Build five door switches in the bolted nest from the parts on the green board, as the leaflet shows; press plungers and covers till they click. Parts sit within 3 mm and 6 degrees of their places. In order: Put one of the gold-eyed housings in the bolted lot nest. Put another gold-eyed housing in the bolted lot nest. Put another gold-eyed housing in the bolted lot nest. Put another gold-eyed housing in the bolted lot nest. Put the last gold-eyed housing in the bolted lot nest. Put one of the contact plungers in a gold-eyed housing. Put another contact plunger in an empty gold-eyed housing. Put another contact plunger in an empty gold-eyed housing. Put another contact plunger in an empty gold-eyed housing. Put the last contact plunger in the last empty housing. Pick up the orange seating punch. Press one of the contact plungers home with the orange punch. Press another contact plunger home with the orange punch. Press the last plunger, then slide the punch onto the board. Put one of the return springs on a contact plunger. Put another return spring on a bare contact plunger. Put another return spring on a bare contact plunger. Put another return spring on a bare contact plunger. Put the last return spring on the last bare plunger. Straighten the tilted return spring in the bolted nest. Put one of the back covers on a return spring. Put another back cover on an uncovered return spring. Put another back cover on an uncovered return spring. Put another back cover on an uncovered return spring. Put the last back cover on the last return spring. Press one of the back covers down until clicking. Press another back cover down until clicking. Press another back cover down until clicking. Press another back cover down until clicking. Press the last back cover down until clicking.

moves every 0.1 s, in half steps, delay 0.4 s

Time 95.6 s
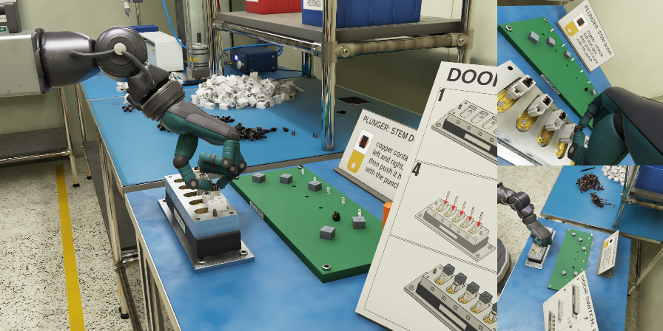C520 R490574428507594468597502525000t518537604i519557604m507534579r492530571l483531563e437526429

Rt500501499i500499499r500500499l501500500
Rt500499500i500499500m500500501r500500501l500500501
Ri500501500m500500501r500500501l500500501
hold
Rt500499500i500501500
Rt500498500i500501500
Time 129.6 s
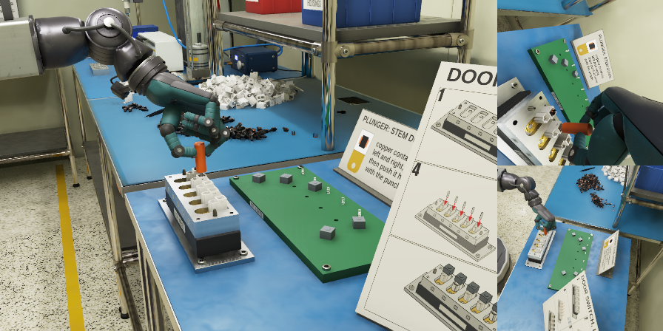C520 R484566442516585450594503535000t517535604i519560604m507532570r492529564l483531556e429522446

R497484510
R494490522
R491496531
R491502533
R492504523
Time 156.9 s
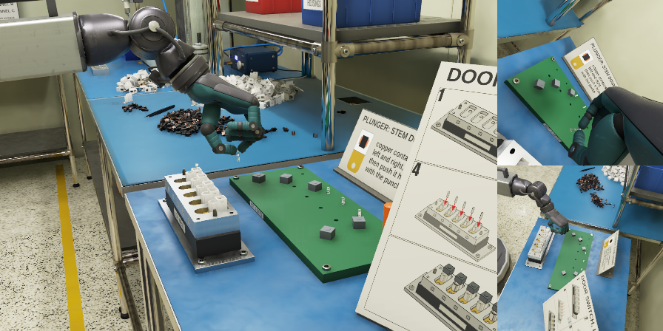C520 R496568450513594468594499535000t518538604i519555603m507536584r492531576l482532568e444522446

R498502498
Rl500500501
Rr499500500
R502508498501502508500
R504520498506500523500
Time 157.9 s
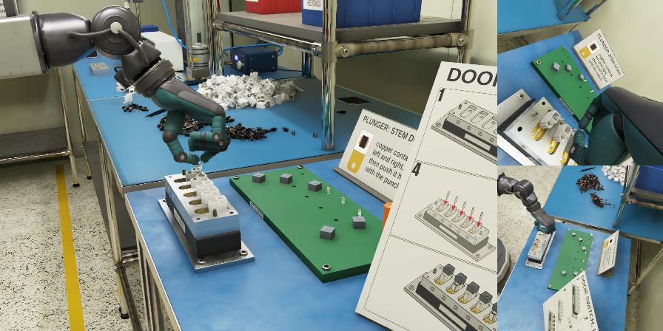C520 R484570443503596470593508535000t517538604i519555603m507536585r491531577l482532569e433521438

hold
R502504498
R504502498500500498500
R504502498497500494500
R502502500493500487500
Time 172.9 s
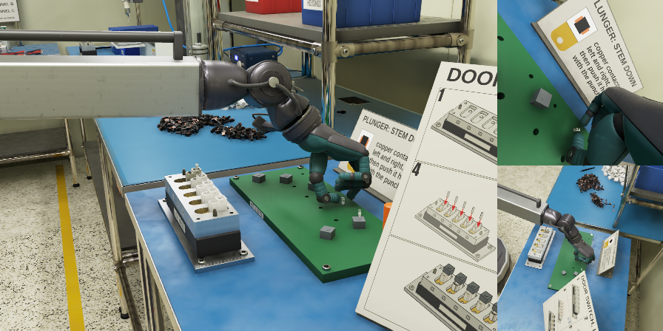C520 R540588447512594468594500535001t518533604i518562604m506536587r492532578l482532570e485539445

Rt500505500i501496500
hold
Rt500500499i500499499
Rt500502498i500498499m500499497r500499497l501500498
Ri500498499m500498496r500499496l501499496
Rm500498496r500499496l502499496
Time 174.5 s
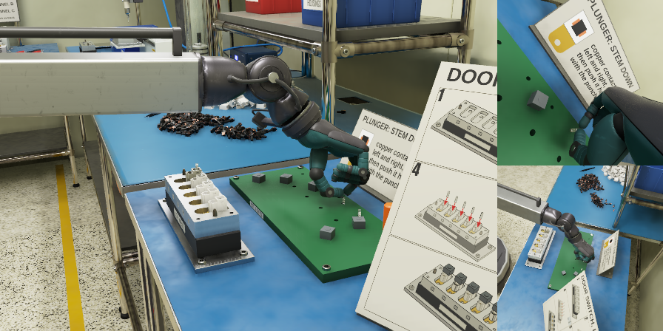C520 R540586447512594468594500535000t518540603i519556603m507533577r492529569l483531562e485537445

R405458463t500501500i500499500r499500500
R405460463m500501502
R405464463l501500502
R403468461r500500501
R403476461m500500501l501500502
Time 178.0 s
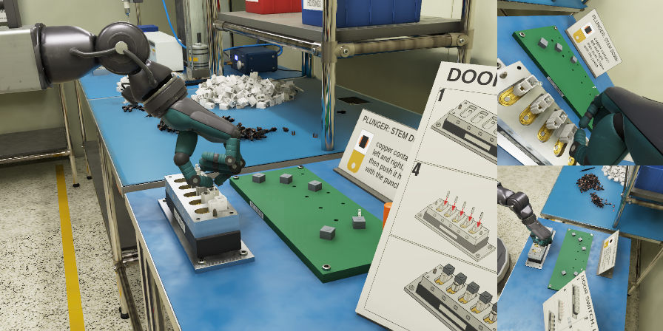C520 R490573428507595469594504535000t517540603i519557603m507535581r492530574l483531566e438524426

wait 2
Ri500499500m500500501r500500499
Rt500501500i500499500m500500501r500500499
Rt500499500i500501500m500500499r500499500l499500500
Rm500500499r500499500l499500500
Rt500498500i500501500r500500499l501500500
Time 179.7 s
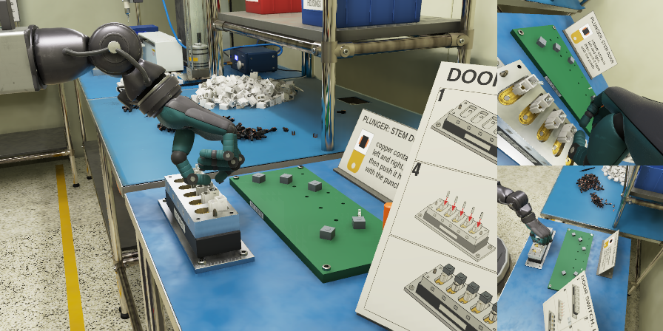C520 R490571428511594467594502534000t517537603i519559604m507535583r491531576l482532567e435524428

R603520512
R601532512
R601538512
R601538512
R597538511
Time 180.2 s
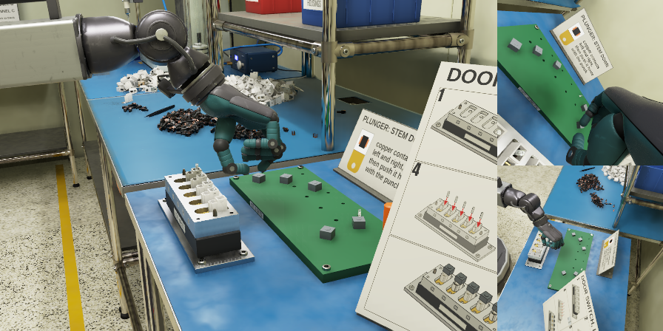C520 R507569430510594467594502534000t518534604i518562605m506536587r491531578l482532570e453522430

R591536511
R572532507
R548528505
R524518502
hold
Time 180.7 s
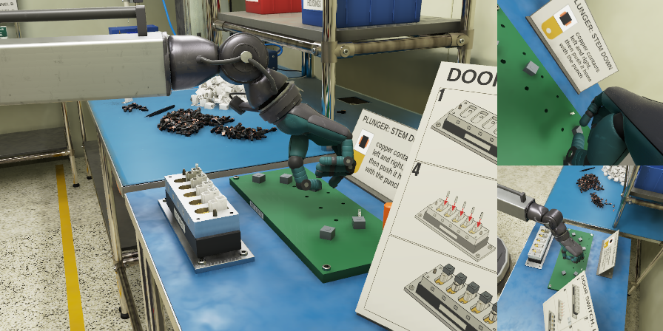C520 R533578434510594467594502534000t518534604i518562605m506536587r491531579l482532570e479530434

hold
R498500500500500498500
hold
hold
R502506498
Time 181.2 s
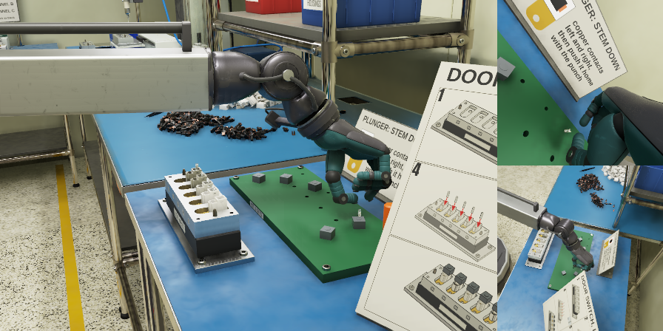C520 R545584435511594467594501534000t518534604i518562605m506536587r491531579l482532570e490535435

R502514498
R500520500502498500500
R500520500
R500516500
R500512500
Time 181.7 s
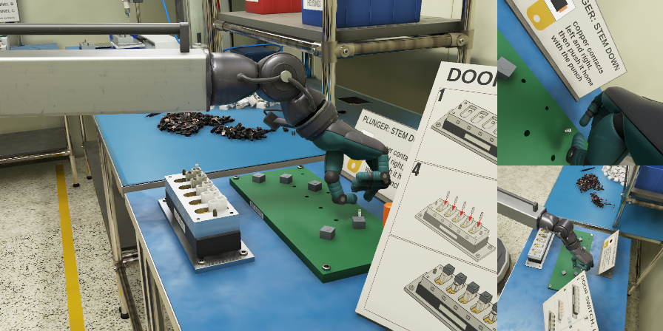C520 R544584435512594467594500534000t518534604i518562605m506536587r491531579l482532570e489535435

R500508500
R500506500
hold
Rt500503500i501497499
Rt500505500i501495499
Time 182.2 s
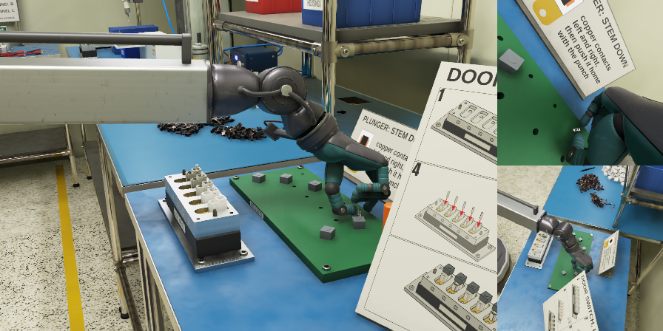C520 R544588435512594468594500535000t518534604i518562605m506536587r491531579l482532570e489539435

hold
Rt500501500i499500500
Rt500501499i500498499m500499498r500500497l501500499
Rm500498496r500499496l501499497
R502496498m500498496r500499496l501499496
R502488498t500502499i500498499m500499496r500499496l501499496
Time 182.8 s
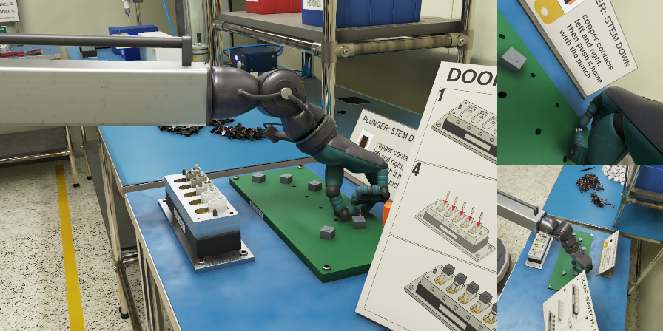C520 R544589435512594468594500535000t518538604i519557603m506536587r491531579l482532570e489540435

R500480500m500499496r500499496
R500478500r500499496
R490474497m500500497
R473464491r500500497
R447456485t500501500r500500498
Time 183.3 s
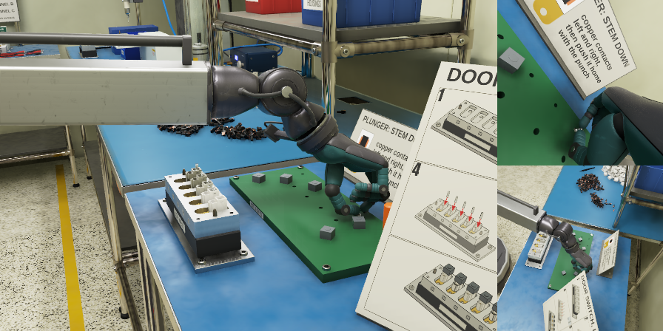C520 R545588435512594468594500535000t517538603i519556603m506534582r491530575l483531566e489539434

R424456477i500499500m500500501r500500499
R408460473m500500502l500500502
R402458471m500500503r500501501l500501503
R400460470t501500500m500501503
R400464470m500501503r500501502l500501503
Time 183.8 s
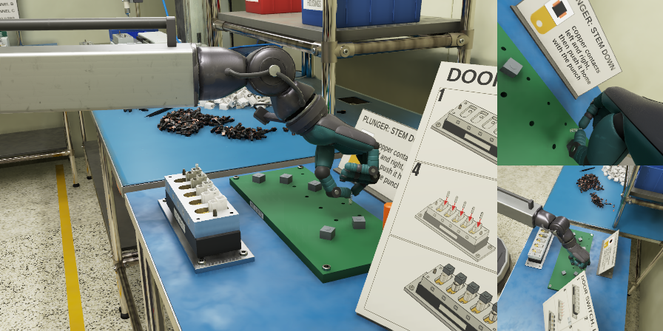C520 R539580434512594468594500535000t517539603i519556603m506534578r492530572l483531564e484532433

R400472470
R403482469i500500499m500501502r500500501l500500503
R412492472t499500500
R432498479r500500501
R457500488t499501500i500499500
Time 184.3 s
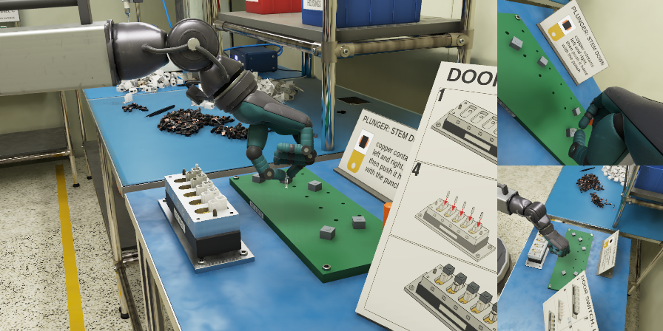C520 R514569426513594469594499535000t518538604i519556603m507535582r492531574l482532566e458523426

R482500494t500502499i500498500m500499499r500500498l501500499
Rm500499497r500499496l501500498
Rm500499496r500499496l501500497
Rr500499496
Rm500500499r500500498
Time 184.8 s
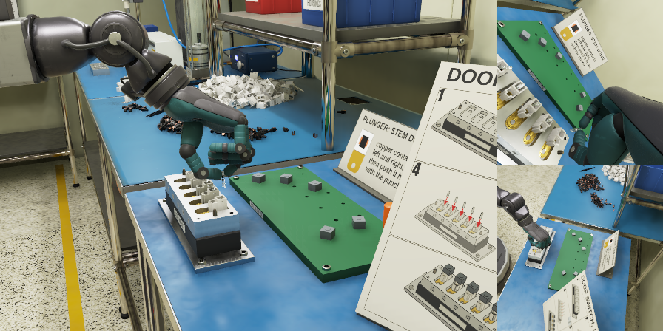C520 R493567420513594468594499535000t517538604i519556603m507536584r492531576l482531568e438521421

R502504500500500502500t500501500m500500501r499500500l501500501
R502514498507502513500i500499500m500500502r499500501l500500502
R504526498514502525500m500500503r500500502l500501503
R506524497519500532500i500500499
R506516499519500532500m500501502r500500501
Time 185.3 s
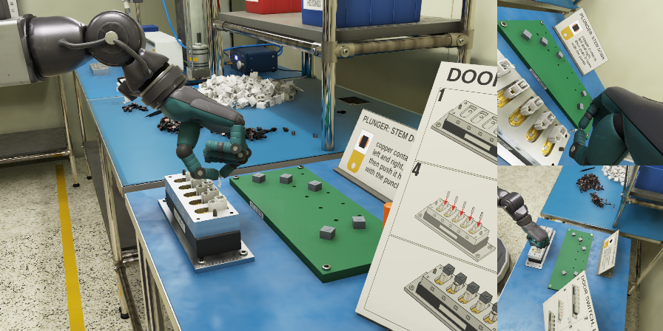C520 R493567420512594468594500535000t517539603i519556603m507534580r492530572l482531565e438521421

R504508498512500519500l501500502
R504506498m500501501r500500501
R502504500i500499500
R504504500r500500499
Ri500498500m500499499r500500498l500500499
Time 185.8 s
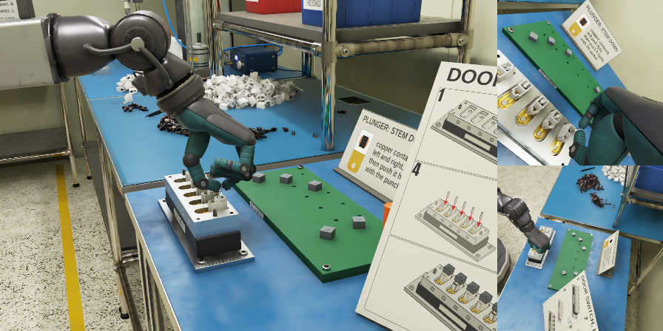C520 R493572420492597479592515536000t517539604i519556603m507535583r492530575l482532567e448520416

R502502498498500498500m500499498r500500497
R502502498495500491500t501501499l501500499
R500502500491500485500i500500499r500500499
R496500504488500479500m500500501
R494500503486500477500l500501501
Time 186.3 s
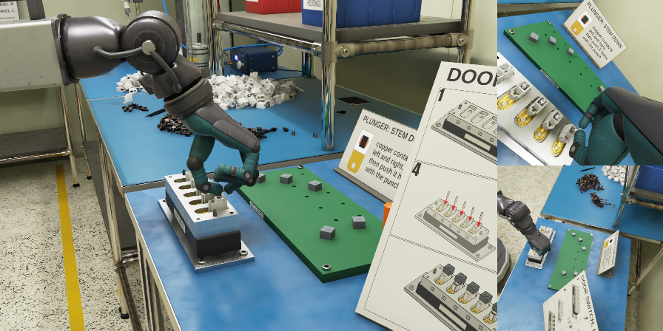C520 R493573420490598481592517536000t517539604i519556603m507535584r492530576l482531568e450521415

R494502503488500477500i500499500r499500501
R496502504490500479500t500501500
R498502502493500485500r500500499
R500504500l501500500
hold
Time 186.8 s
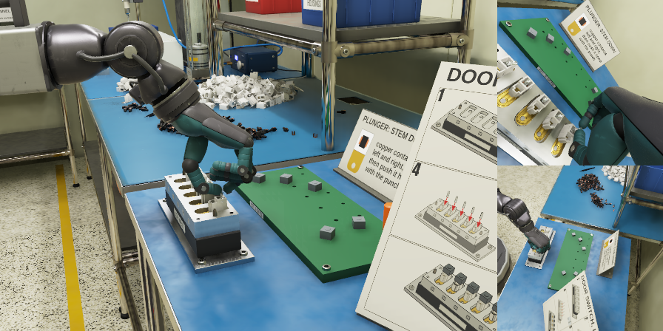C520 R493573420503596473594507535000t518539603i519556603m507535583r492531575l482531567e443523419

hold
Rr499500500
Rl500500501
Rt499500500r500500501
Rt499500500i500499500r501500500
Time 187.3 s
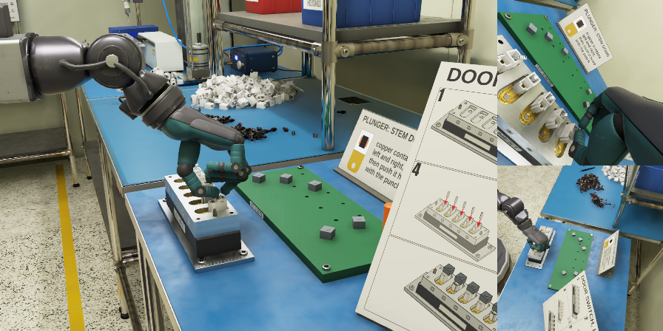C520 R493573420513594468594498535000t518539604i519556603m507535584r492531575l482532567e437526421

Rt500499500i500501500l501500500
Rr500500499
Rt501499500
Rt501498500i500502500
hold
R502496500t500499500m500501501r500500501l500500501
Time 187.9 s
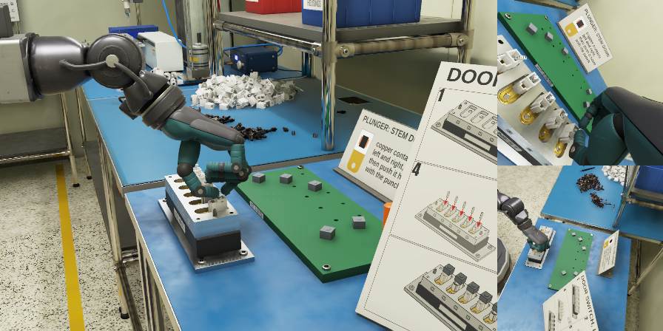C520 R493573420513594468594499535000t517538604i519557604m507535584r492531576l482532568e437526421

R502490500t499500500m500501502r500500502l500501502
R500482500m499501503
R500476500l500501502
R502466500
R502462500
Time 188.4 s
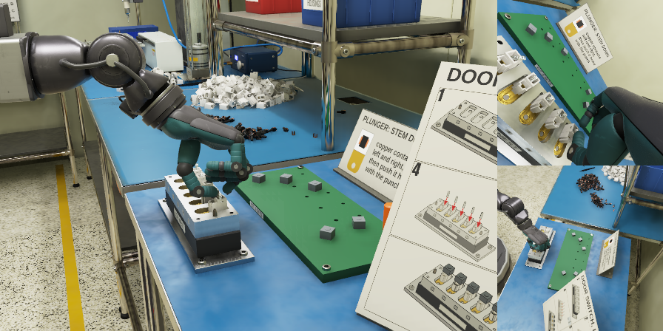C520 R493573420513594468594499535000t518536604i519559604m507535584r492531576l482532568e437526421

R502474500
hold
hold
hold
hold
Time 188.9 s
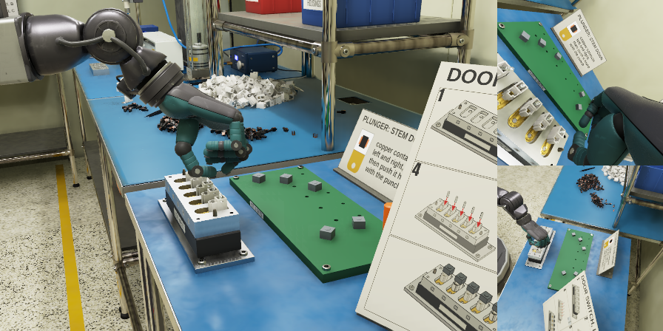C520 R493565420513594469594498535000t517536604i519559604m506536587r492531578l482532570e437520421

R494500520508500505500t500498500i499502501
R486500539515500507500t500496501i499504501
R481500550523500510500i499504501
R481500552529502511500t500498500
R481500550531502511500
R483502551531500511500
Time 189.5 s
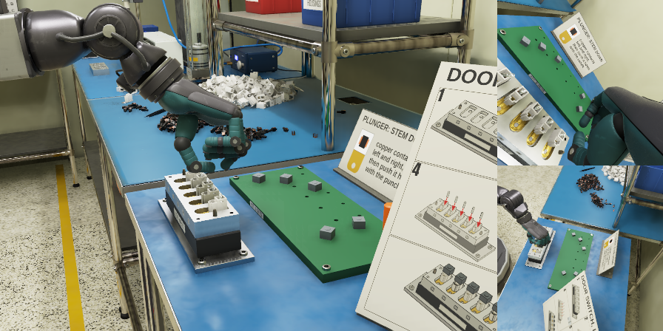C520 R492565423511595472594499535000t517535604i519560604m506536587r492531578l482532570e437519421

R483504551531500513500
R483506551529502513500
R484508545525502510500
R487512535518500506500
R494510520510500503500
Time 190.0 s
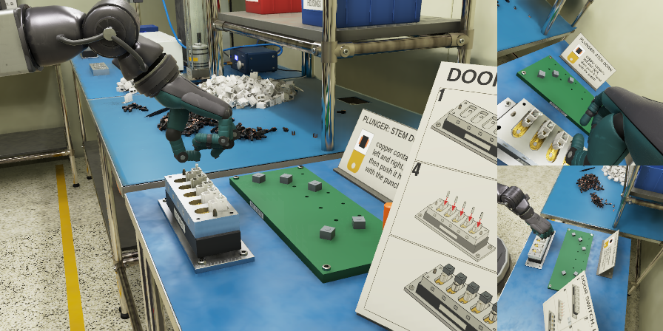C520 R486565438502600496594499534002t517533604i518563605m506536587r492531578l482532570e436518423

hold
hold
hold
hold
R497510506
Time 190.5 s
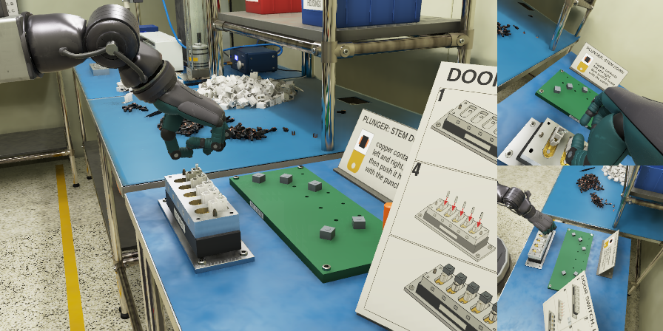C520 R483567447496599512594500533002t517533604i518563605m506536587r492531578l482532570e436520425

R495518514502500500500
R496524516
R499522510
R500520504
R500516500
R502512500
hold
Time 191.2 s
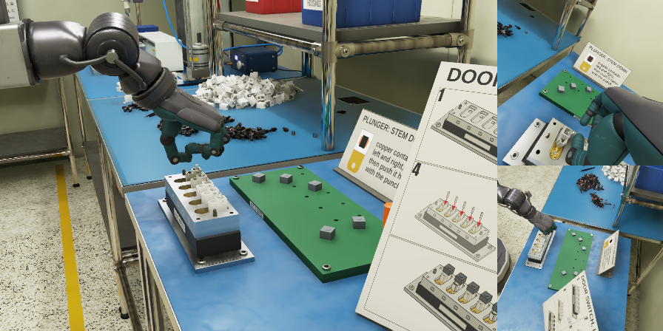C520 R482570449496599513594500533002t517533604i518563605m506536587r492531578l482532570e435523426

hold
R500502498t500502500i500498500
Rt500505500i501495499
hold
R502500500i500496499
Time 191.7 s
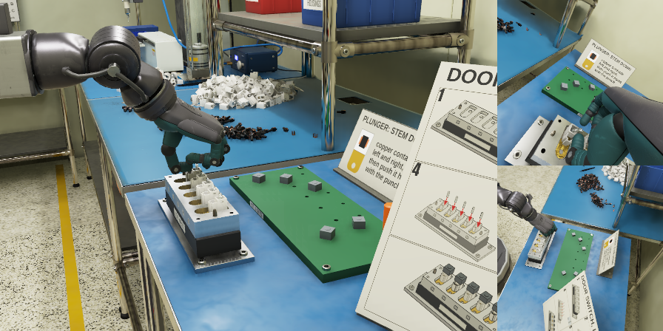C520 R482574450496599513594500533002t517533604i518563605m506536587r492531578l482532570e435526427

Rt500502500
Ri500499500
Rt500499499i500498499m500500499
Rt501502498i501496498m500499496r500499496l501499497
Rm501498496l502499496
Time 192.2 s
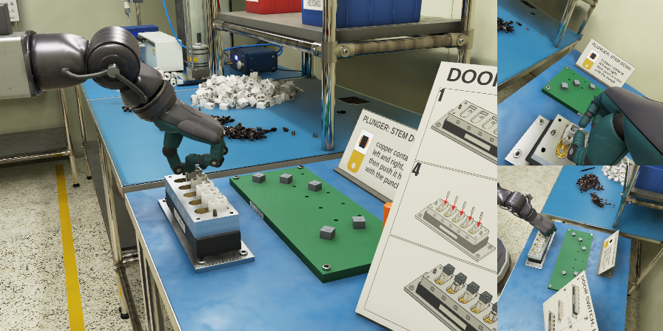C520 R482574450496599513594500533000t517537604i519558604m506536587r492531578l482532570e435526427

R502492500i501496498m501498496r500499496
R502484500t500501500i500497499m500498496r500499496l501499496
R500480500i500498499m500499496r500499496
R500480498498500500500i500499500
R502480500492498497500t500501500m500501499r500500498l500500501
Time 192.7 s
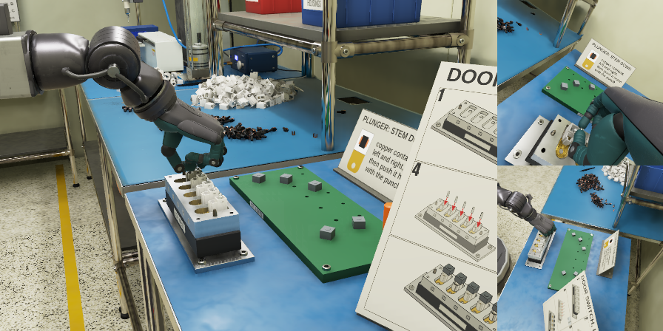C520 R482574450496599513594500533000t518539603i520555603m506535583r492530575l482532567e435526427

R502484502482498494500m500501501r499501500l500501502
R499490506473500491500i500500499m500501503r499501502l500501503
R499494506469500489500t500500499m500501503l500501503
R499496506465498489500m500501503r500501502l500501503
R499496506465498487500i500499500m500501503
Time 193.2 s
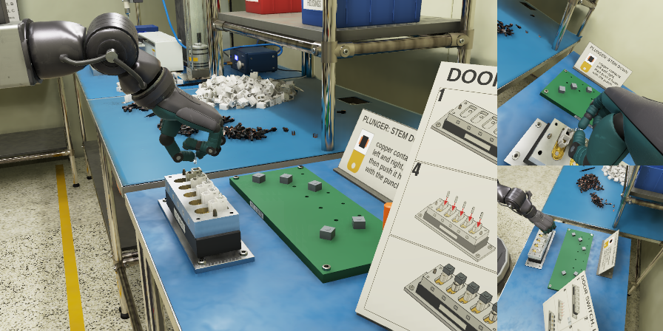C520 R482569450497599511594500533000t518538604i519555603m507533579r492529571l483531563e434522427

R499498506465498487500r500500501l501500503
R500500504467498489500r500500501
R500500502479500492500
R502500500492500497500
Rm500500501l500501501
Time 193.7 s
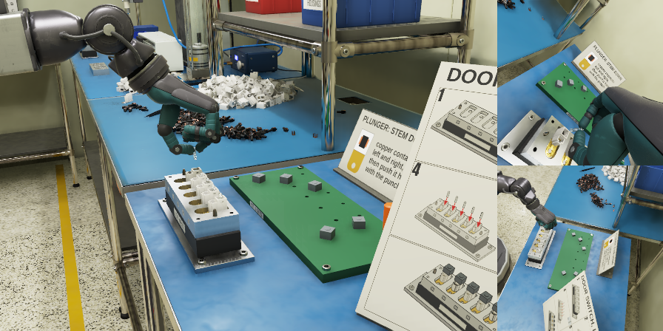C520 R482567450506598483594500534000t518538603i519555603m507535583r491531575l482532567e430520439

R502502500
hold
hold
R502506498505500507500
R504512498511500513500
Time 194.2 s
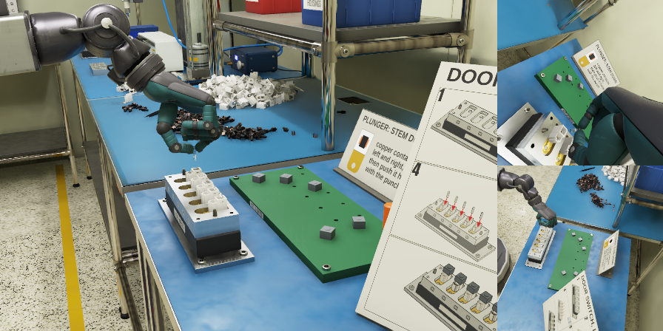C520 R482567450512594468594500535000t518538603i519555603m507535584r492531577l482531568e428521445

R504516498514500517500
R504516496514500519500
R506514497516500526500
R506512499515500528500
R506510499510500519500
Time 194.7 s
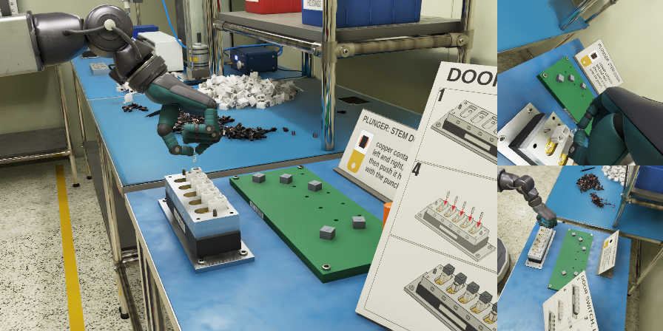C520 R482569450508596472594503535000t518538603i519555603m507535585r491531577l482532569e430521444

R502508498505500509500
R502504498
R502502498
R504502498498500498500
R504504498498500496500
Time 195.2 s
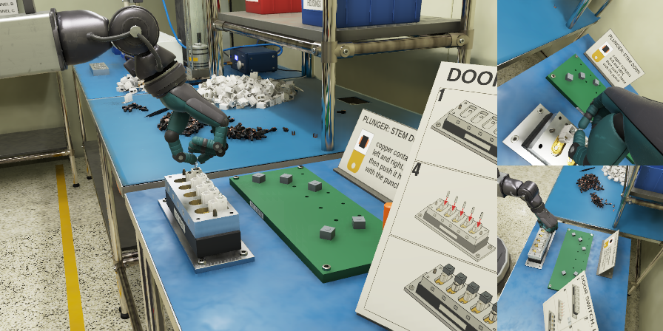C520 R482572450489598483592517536000t518538603i519555603m507535585r491531577l482532569e440520439

R502502498495500491500
R500500500491500485500
R496500502490500479500
R494500503488500477500
R494502503486500477500
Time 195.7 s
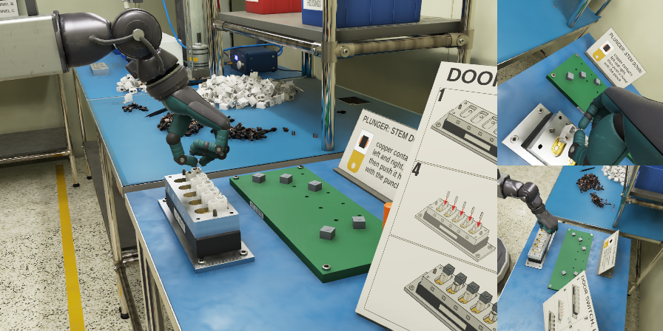C520 R482573450489598484592516536000t518538603i519555603m507535585r491531577l482532569e440521439

R496502504488500479500
R498502504493500487500
R500502500
R502504498
Rt500500501
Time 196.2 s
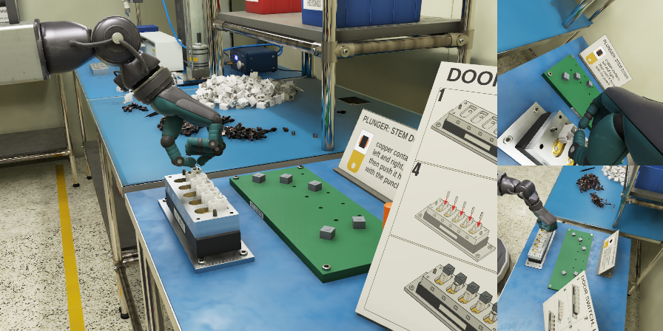C520 R482573450506596474594503535000t518538603i519555603m507535585r491531577l482532569e431524442

hold
hold
hold
hold
hold
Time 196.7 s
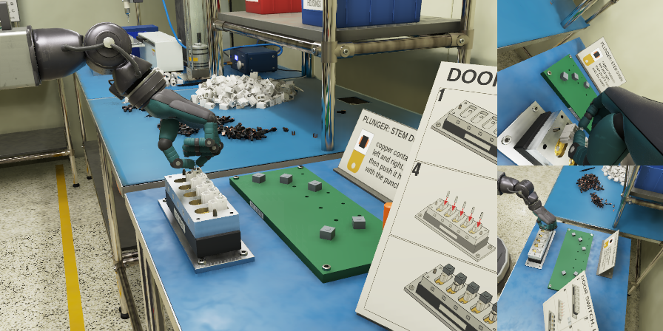C520 R482574450512595471594499535000t518538603i519555603m507535585r491531577l482532569e428526444

hold
Rr499500500
Rr500501500
Rt500499500i500501500r501500500
Rr500500499
Rt500498500i500502500
Rt500498500i500502501
Rt500499500i499503501m500501501r500500501l500500501
Rt500501500
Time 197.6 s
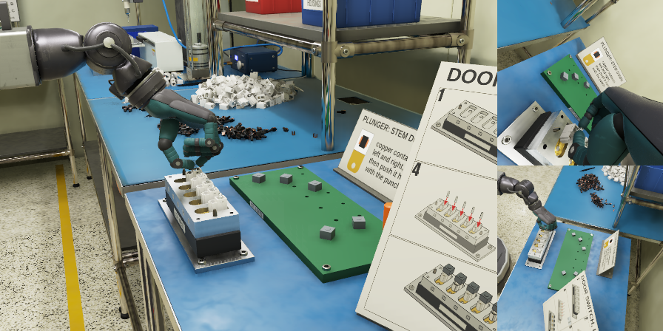C520 R482574450512595471594499535000t518537604i519555603m507535585r492531577l482532569e428526444

R502498498m499501501l500500502
R502494498m499500501
R502486500
R502480500m500500501
R502472500
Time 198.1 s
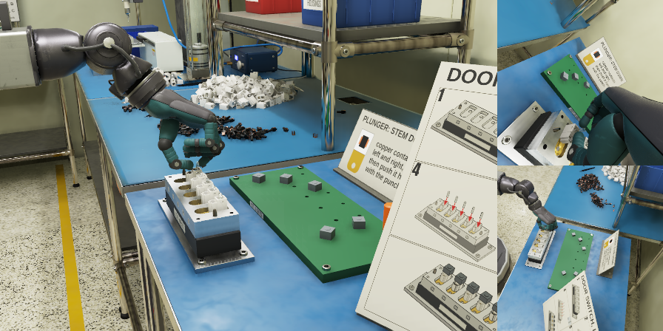C520 R482574450512595471594499535000t518536604i519559604m507536586r491531578l482532569e428526444

R502462498
R500466498
hold
R502498500
hold
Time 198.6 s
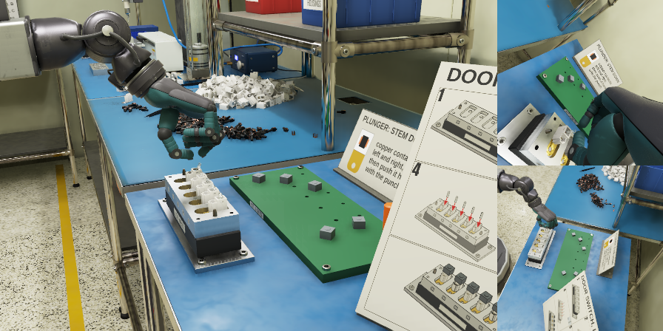C520 R482568450512595471594499535000t518537604i519559604m506536587r491531578l482532570e428522444

R502500500
R504500498504494502500t500497500i500503500
R509500495514482505500t500496500i500504501
R511500491521472508500
R511500489523468512500
